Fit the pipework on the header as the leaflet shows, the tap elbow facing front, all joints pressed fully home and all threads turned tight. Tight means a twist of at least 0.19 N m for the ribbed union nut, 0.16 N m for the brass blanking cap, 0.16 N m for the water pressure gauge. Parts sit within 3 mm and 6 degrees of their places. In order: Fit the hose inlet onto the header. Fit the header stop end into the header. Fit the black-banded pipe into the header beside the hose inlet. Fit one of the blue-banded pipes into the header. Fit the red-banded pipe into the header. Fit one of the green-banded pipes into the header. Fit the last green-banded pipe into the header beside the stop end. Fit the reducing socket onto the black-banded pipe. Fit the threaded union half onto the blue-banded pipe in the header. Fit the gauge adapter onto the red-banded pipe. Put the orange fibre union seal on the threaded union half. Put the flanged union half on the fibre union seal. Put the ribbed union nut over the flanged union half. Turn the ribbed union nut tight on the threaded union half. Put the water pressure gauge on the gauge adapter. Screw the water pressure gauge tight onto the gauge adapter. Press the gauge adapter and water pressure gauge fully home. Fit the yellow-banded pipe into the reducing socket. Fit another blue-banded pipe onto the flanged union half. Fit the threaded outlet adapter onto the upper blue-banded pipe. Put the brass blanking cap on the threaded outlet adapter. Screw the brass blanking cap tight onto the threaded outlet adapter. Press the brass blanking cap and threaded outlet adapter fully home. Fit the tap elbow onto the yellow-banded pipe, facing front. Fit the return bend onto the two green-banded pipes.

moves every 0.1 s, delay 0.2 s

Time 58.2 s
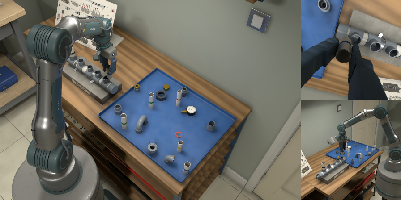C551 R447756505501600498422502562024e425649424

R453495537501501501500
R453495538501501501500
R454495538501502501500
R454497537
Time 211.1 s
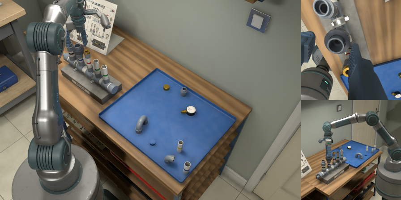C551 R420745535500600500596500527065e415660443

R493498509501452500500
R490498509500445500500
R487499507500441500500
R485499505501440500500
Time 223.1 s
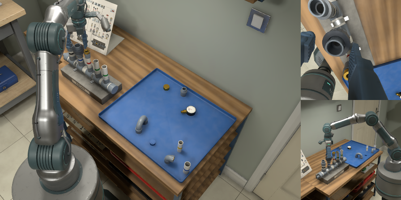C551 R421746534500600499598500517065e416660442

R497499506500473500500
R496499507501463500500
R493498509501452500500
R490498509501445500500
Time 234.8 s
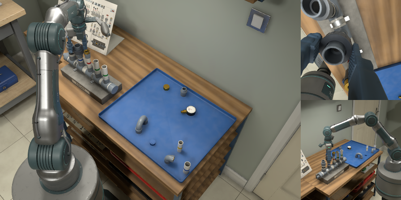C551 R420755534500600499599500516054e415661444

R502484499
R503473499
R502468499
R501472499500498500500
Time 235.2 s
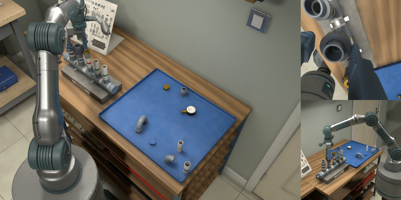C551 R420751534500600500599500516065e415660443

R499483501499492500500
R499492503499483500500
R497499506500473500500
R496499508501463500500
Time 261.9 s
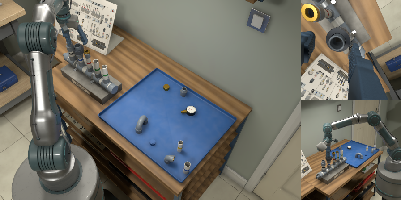C551 R405742532501600500401501485065e410657438

R510498487500440500500
R513499489500440500500
R515498491500440500500
R516499495500440499500
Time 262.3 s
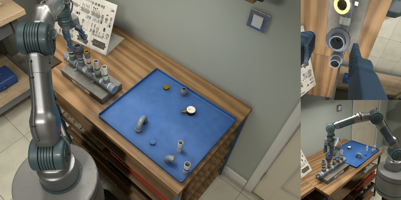C551 R409742527500600500445500416065e411654434

R516499499500441499500
R515499502500441499500
R514498505500440499500
R513498507500441499500
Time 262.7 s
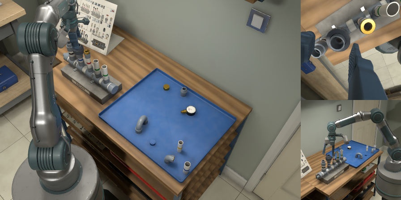C551 R415742526500600500525500403065e414654434

R510499508500448499500
R507499508500456500500
R504498506500467500500
R503500504501476499500
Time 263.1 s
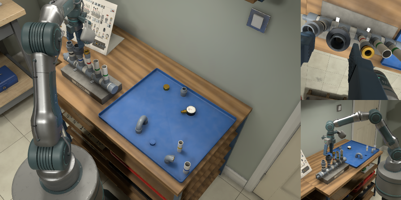C551 R420742529500600499585500448065e415656438

R501509501501487499500
R500519500
R500524499
R500522499500500500497
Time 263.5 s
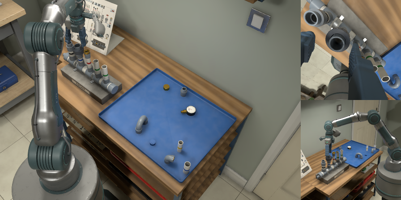C551 R420744531500600499597499475065e415657439

R500516498
R499510498
R499504499
hold
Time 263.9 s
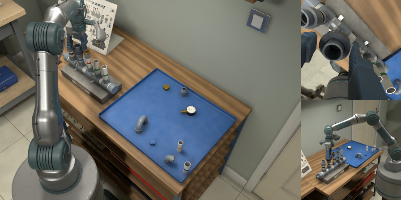C551 R420753531500600499597499476062e415659441

hold
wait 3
R499498499
R498497499501500500492
R498497499
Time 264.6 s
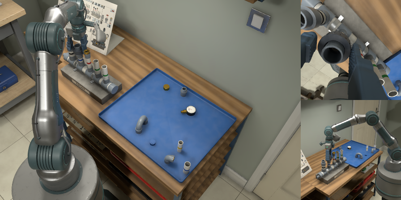C551 R420754531500600499597499476062e415659442

R499497498
hold
R500498498500501500500
R500498497500506500500
R499498496500512500500
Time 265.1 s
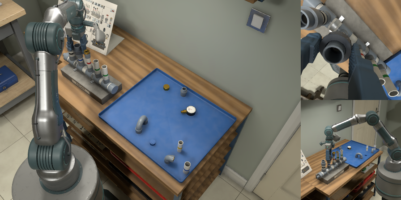C551 R419754531500600500597499476055e415659441

R498498494500519500500
R497498493500524500500
R496498492500527501500
R496498493500528501500
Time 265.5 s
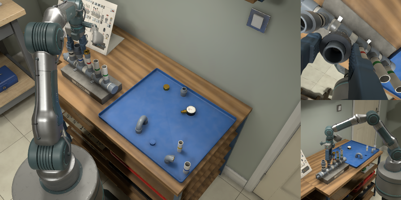C551 R419754530501600500590499457055e415658440

R496499494500528501500
R495499494500528500500
R494498494500528500500
R494498495499527500500
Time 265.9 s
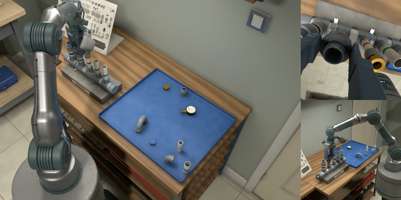C551 R417754528500600500567500426055e414657438

R494499496499527500500
R494499497500528500500
R493499497500528501500
R493499497500527501500
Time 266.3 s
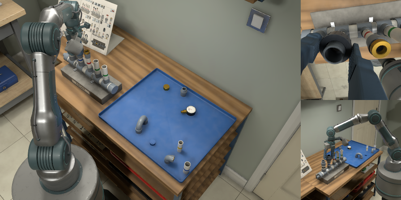C551 R415754527501600499534499406055e413656438

R494499498500527501500
R493499499500528500500
R493499500500528500500
R493499500500528500500
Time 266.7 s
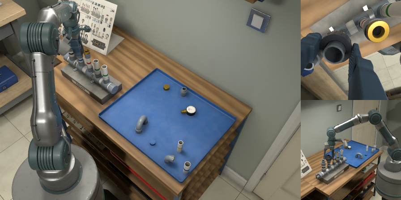C551 R413754526500600499496499400055e412656437

R494499500500527500500
R494499501500527500500
R494499502500528501500
R495499502500528501500
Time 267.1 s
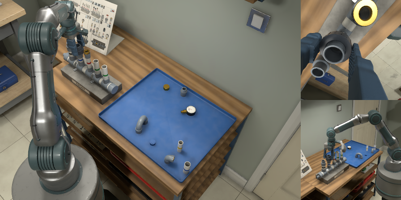C551 R410754527501600499458500409055e411656438

R496498502500528500500
R496498503500527500500
R496498504500527500500
R496499505501528500500
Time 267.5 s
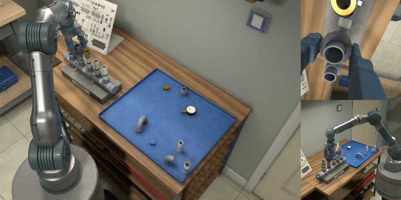C551 R408754528501600499426500433054e410657440

R497499505501528500500
R497499505501528501500
R498499505500527501500
R499499505500527500500
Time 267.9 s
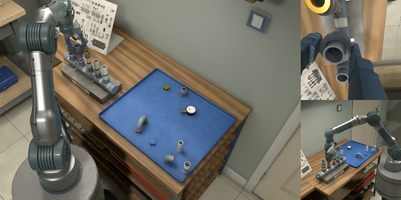C551 R406754531501600499406500466055e410659441

R500499505500528500500
R500498505501528500500
R501498505501528500500
R502498505501527500500
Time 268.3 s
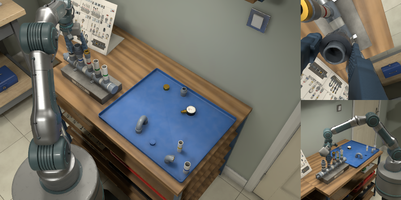C551 R406754533500600499400500504055e410661444

R503499505500527500500
R503499505500528500500
R503499505500528500500
R504499504500528500500
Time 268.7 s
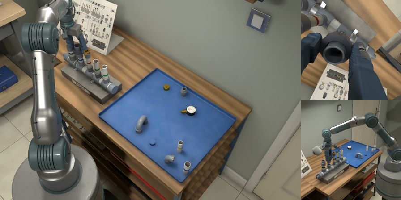C551 R407754536500600499409501542055e410662446

R505499503501527500500
R505499503501527500500
R505498502500528500500
R506498502500528500500
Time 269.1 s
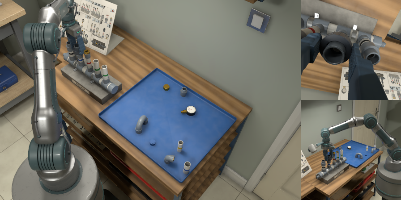C551 R408754538500600499432501573055e411664447

R507499502500528500500
R507499501501527500500
R506499500500527500500
R506498499500527499500
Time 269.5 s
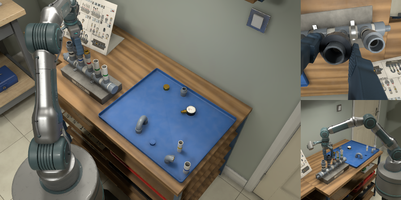C551 R411754540500600499465501594055e412665448

R507498499500528499500
R507498498500528500500
R507498498500528500500
R507499497500528500500
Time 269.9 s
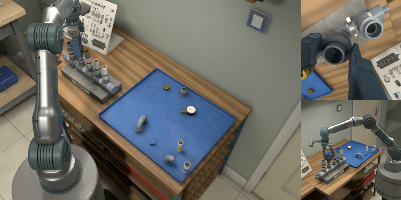C551 R413754540500600499504501600055e413665448

R506499496500527500500
R506498495500527500500
R505498495500528499500
R505499495500528499500
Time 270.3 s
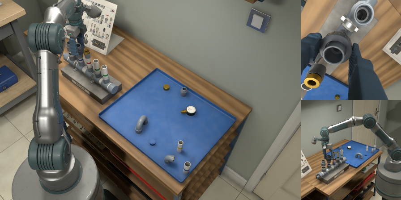C551 R416754539500600499541501591054e414664447

R505499494500528500500
R505499493500527500500
R504499493500527500500
R503499493500527500500
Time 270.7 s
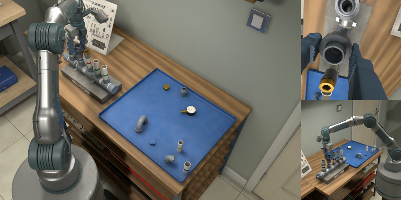C551 R418754538500600500573500568055e415663446

R503498493500528500500
R502498492499527500500
R502499493499522500500
R501499494500516500500
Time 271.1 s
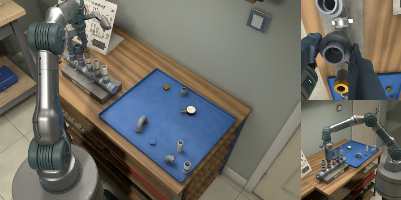C551 R419754535500600500594500535054e415661444

R500499497500509500500
R500498498
hold
hold
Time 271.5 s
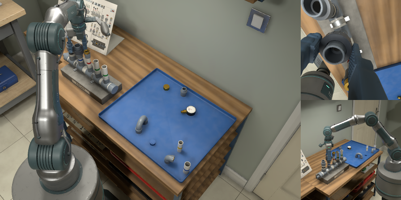C551 R420754534500600499599500516054e415661444

hold
R500498499500500500509
R501495499500500500511
R502487499
R503479499
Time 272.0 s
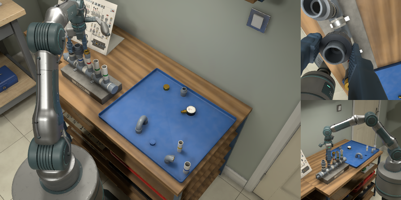C551 R420754534500600499599500516065e415661444

R502476499
R501479499500499500500
R500487501500492500500
R499494503500483500500
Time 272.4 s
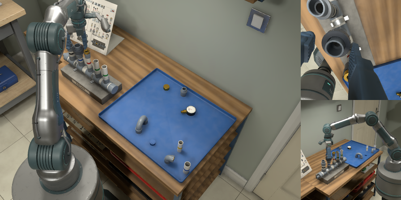C551 R421747534500600499599500516065e416660442

R497498505500472500500
R495499507501463500500
R493499509501453500500
R490499510501446500500
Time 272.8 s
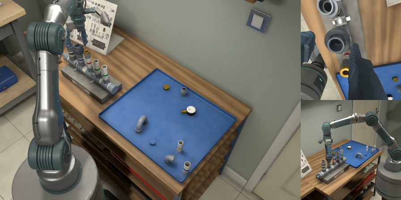C551 R420745536500600499590500543065e415661444

R488499508500441500500
R486498505500440500500
R484498502501440500500
R484499499501440501500
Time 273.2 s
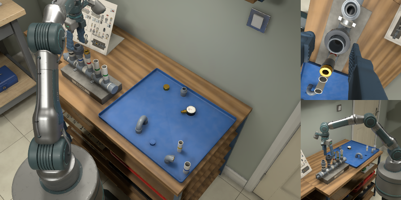C551 R416745540501600499536501593065e413664447

R485498495501440501500
R486498492500441501500
R487498489500441500500
R489498487500440500500
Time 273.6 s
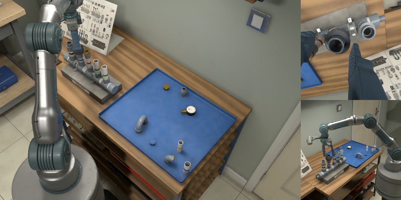C551 R410745540500600499455501589065e411663446

R492498485500440501500
R495498483500440501500
R499499483500441501500
R502499482500441500500
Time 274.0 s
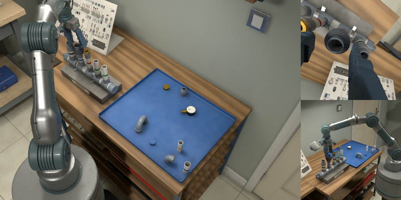C551 R405745535500600499403501526065e409659442

R505498484500440500500
R508498485500440500500
R510498487500440500500
R513499489500441500500
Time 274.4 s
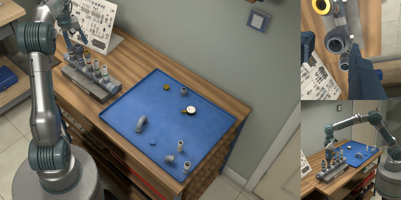C551 R406745529500600500416500446065e410655437

R514498492500440500500
R516499495499440499500
R516499498500440499500
R515499501500441499500
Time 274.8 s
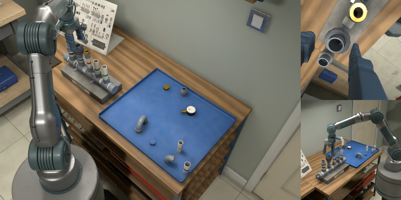C551 R412745526499600500484500401065e412654434

R515498504500441499500
R513498508500441499500
R510499509500447500500
R507499508501456500500
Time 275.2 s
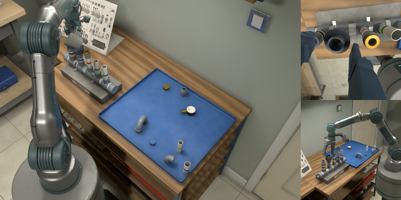C551 R418745527500600499562499421065e415655436

R504499506501467499500
R502499504501476499500
R501506502500487499500
R501514500
